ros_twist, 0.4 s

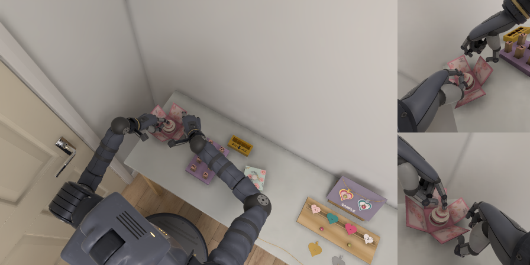R 554 148 63, 8 26 -96, 78 58 23, 29, tips 16 16 107, 16 78 108, 6 43 74, -10 40 66, -22 39 59. L 477 245 56, -2 -26 -97, -99 12 -1, 0, tips 33 -78 94, 28 -111 121, 5 -41 64, -10 -38 59, -22 -37 55. Base. Camera 127 -157 1328, 32 18 -93, 49 -87 0

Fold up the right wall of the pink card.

right_twist: {linear: {x: 0.014, y: 0.109, z: 0.032}, angular: {x: 0.26, y: -0.03, z: 0.00}}
right_gripper: {position: 0.029}
right_thumb: {thumb_x: 0.000, thumb_y: 0.000, thumb_z: 0.000}
right_index: {index_x: 0.000, index_y: 0.000, index_z: 0.000}
right_middle: {middle_x: 0.000, middle_y: 0.000, middle_z: 0.000}
right_ring: {ring_x: 0.000, ring_y: 0.000, ring_z: 0.000}
right_little: {little_x: 0.000, little_y: 0.000, little_z: 0.000}
left_twist: {linear: {x: 0.000, y: 0.000, z: 0.000}, angular: {x: 0.00, y: 0.00, z: 0.00}}
left_gripper: {position: 0.000}
left_thumb: {thumb_x: 0.000, thumb_y: 0.000, thumb_z: 0.000}
left_index: {index_x: 0.002, index_y: 0.003, index_z: 0.002}
left_middle: {middle_x: 0.000, middle_y: 0.000, middle_z: 0.000}
left_ring: {ring_x: 0.000, ring_y: 0.000, ring_z: 0.000}
left_little: {little_x: 0.000, little_y: 0.000, little_z: 0.000}
cmd_vel: {linear: {x: 0.000, y: 0.000}, angular: {z: 0.000}}
